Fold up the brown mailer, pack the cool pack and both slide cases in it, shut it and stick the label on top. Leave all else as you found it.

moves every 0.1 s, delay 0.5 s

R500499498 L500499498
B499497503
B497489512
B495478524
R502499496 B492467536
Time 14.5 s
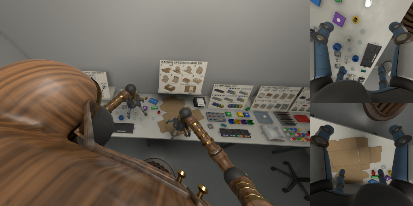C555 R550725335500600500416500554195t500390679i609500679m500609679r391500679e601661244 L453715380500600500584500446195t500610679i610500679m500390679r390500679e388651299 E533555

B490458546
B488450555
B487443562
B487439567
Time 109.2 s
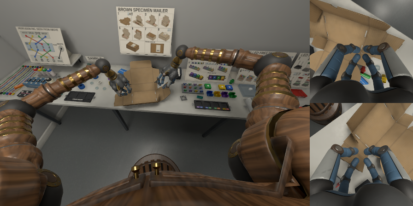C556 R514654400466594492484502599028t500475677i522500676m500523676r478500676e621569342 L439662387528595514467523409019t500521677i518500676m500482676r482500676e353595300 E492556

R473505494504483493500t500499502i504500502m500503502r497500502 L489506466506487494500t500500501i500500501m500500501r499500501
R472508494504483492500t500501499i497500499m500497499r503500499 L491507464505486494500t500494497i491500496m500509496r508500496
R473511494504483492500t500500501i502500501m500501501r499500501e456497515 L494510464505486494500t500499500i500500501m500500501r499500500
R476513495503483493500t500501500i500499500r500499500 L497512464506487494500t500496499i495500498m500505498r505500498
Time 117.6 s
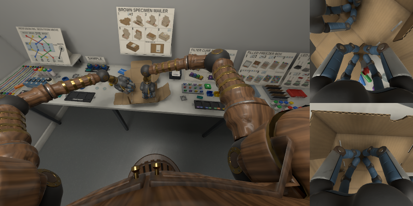C556 R484687396500600500420500560017t500482675i519499675m500519675r481500676e574575361 L445671407548579538500544410025t500521679i522500678m500476679r479500679e351588301 E492556

L497486496506515490500t500507500i507500500m500493500r493500500
L498486496506515489500t500501500i502500500m500498500r498500500
L499487498506515489500t500506500i506500500m500493500r493500500
L500488499506514489500t500502500i502500500m500498500r498500500
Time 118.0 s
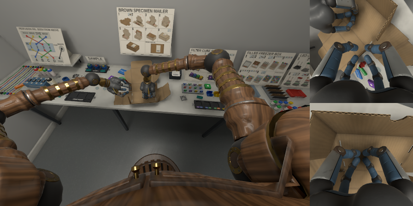C556 R484687396500600500420500560017t500482675i519499675m500519675r481500676e574576362 L439663397554574540501547412035t500527679i527500678m500473679r473500679e341585288 E492556

L501489501505511487500t500507500i507500500m500493500r493500500
L502490502503507485500t500501500i502500500m500498500r498500500
L503491504502505483500t500506500i507500500m500493500r493500500e519532503
L503491506502504482500t500502500i502500500m500498500r498500500e521530506
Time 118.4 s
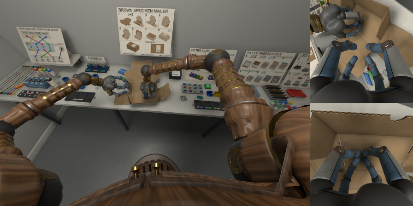C556 R484687396500600500420500560017t500482675i519499675m500519675r481500676e574576362 L438657394572561532490555417044t500532679i532500678m500468679r468500679e341599279 E492556

L505491509502503481500t500507500i507500500m500493500r493500500e525529510
L507491511502503482500t500502500i502500500m500498500r498500500
L508492513501504482500t500506500i507500500m500494500r493500500
L509493514501504482500t500501500i502500500m500498500r498500500
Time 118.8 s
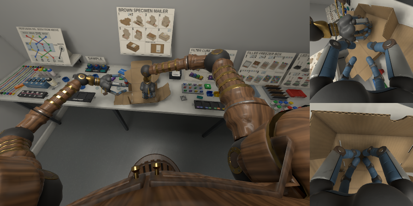C556 R484687396500600500420500560017t500482675i519499675m500519675r481500676e574575362 L438651395587543524491562422055t500537679i537500678m500463679r463500679e347615277 E492556

L510494516502503482500t500506500i507500500m500493500r493500500
L511493518502503482500t500510500i510500500m500489500r490500500e539517529
L508496512501502488500t500515500i515500500m500485500r485500500e530512522
L505499504t500517500i517500500m500483500r483500500
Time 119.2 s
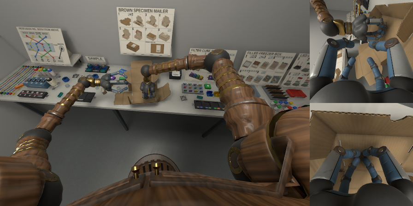C556 R484687396500600500420500560017t500482675i519499675m500519675r481500676e574576362 L440646399597517520504565424065t500543679i542500679m500458679r458500679e357627281 E492556

Lt500517500i518500500m500482500r482500500
Lt500518500i519500500m500482500r481500500
L501500499500500500500t500518500i519500500m500481500r481500500
Lt500517500i519500500m500481500r482500500
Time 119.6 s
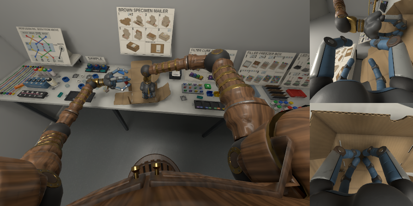C556 R484687396500600500420500560017t500482675i519499675m500519675r481500676e574575362 L443643406599490514517564425084t500552679i551500679m500448679r449500679e371634291 E492556

Lt500517500i518500500m500482500r482500500
Lt500516500i518500500m500482500r482500500
Lt500517499i518500499m500482499r482500499
Lt500514499i515500499m500484499r484500499
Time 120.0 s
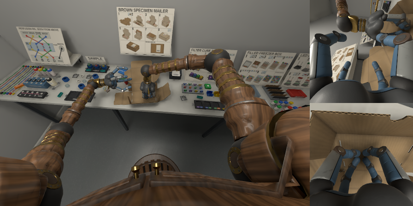C556 R484687396500600500420500560017t500482675i519499675m500519675r481500676e574575362 L444642406598489514518564425128t500575679i573500679m500427679r426500679e374636293 E492556

Lt500509500
Lt500505500i504500500m500496500r496500500
hold
hold
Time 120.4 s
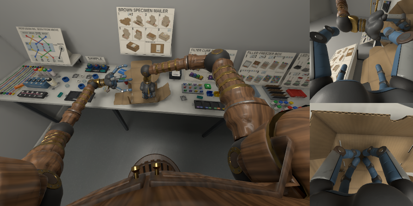C556 R484687396500600500420500560017t500482675i519499675m500519675r481500676e574575361 L444642406598489514518564425174t500597679i597500679m500403680r403500679e374636293 E492556

L508503507500502500500e513498516
L513508513499503500500e522497526
L512514509496503500500
L506516501494501499500
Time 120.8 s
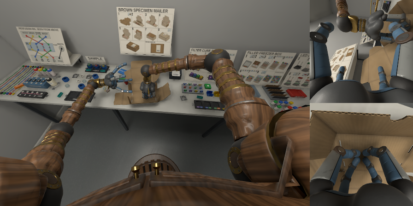C556 R484687396500600500420500560017t500482675i519499675m500519675r481500676e574575362 L444642406598489514518564425195t500609679i609500678m500390679r391500679e374636293 E492556

L502513493494500499500
L501508487496500500500
L502502483500500501500
L503499479502500501500
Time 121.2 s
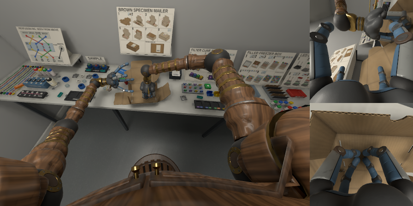C556 R484686396500600500420500560017t500482675i519499675m500519675r481500676e574575361 L447645409599489511516563424195t500610679i609500679m500391679r391500679e378635298 E492556

L503499478502500500500
L503501478502501500500t500499500i499500500e496509482
L503504478505501500500t500498500m500501500r499503499e498508485
L503507480507501500500t500497500i497500500m500503500r501503499
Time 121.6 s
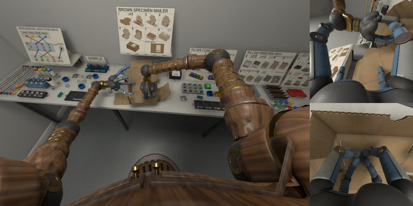C556 R484686396500600500420500560017t500482675i519499675m500519675r481500676e574575361 L447650406599488511516558420195t500610679i609500679m500391679r392498679e380638296 E492556

L503508487506500502500t500495500i495500500m500505500r503503499
L502509494504500503500t500493500i492500500m500507500r504502499
L502509498502501504500t500490500m500510500r503502499
L503509500501501505500t500493499i494500500m500511500r503502499
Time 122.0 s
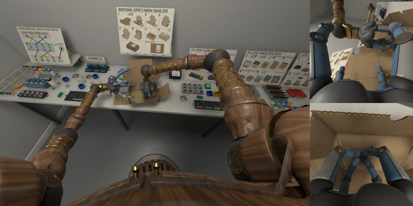C556 R484687396500600500420500560017t500482675i519499675m500519675r481500676e574575362 L448649397599489511515562423195t500609679i608500679m500391679r393498680e378643287 E492556

L503510500501500505500t500496499i491500500m500511500r506503499
L504510500501500504500t500498499i488500500m500510500r508504499
L505510501501500504500t500499499i488500500m500511500r508504499
L506510502501500504500t500498499i488500500m500505500r508504499
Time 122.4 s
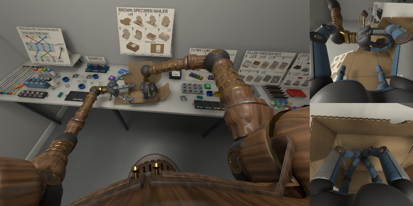C556 R484687396500600500420500560017t500482675i519500675m500519676r481500676e573576362 L448652393599491510513569429181t500599680i601500679m500398679r402497680e377646282 E492556

L506509502501500504500t500497499i488500500m500508500r507503499
L507509502502500503500t500497499i489500500m500506500
L507507502502500503500t500496500i495500500m500511500r503504500
L508506502501500503500t500496500i496500500m500504500
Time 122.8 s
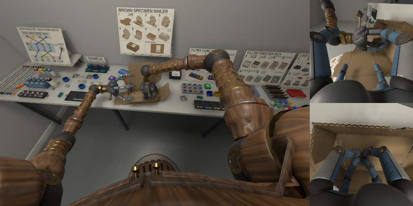C556 R484687396500600501420500560017t500482675i519500675m500519675r481500676e573576362 L449654393600500509507569428153t500585680i590500679m500412679r415496680e375644283 E492556

L506505502t500501500m500504500
Lt500499500m500503500e502499503
Lt500491499i485500499m500516499r510504498
Lt500483497i473500496m500527496r522504496
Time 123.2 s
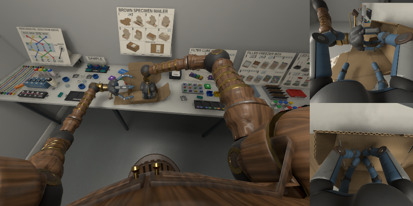C556 R484687396500600500420500560017t500482675i519499675m500519675r481500676e573576362 L450656394599508509501570429135t500575679i576500679m500421679r428496679e374642284 E492556

Lt500488498i481500497m500519497r515503497
Lt500499500i497500500m500504500r501502500
Lt500506501i508500502m500492502r491501502
Lt500508501i511500502m500489502r488501502
